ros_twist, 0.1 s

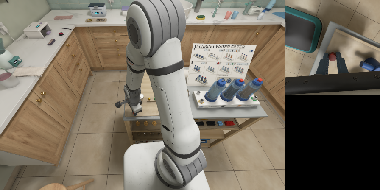R 380 155 23, 0 0 -100, 91 41 0, 18. Base. Camera -2 143 702, 60 -6 -80, -10 -100 0

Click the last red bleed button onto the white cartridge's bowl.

twist: {linear: {x: 0.002, y: -0.035, z: 0.089}, angular: {x: 0.00, y: 0.00, z: 0.00}}
gripper: {position: 0.010}
cmd_vel: {linear: {x: 0.000, y: 0.000}, angular: {z: 0.00}}
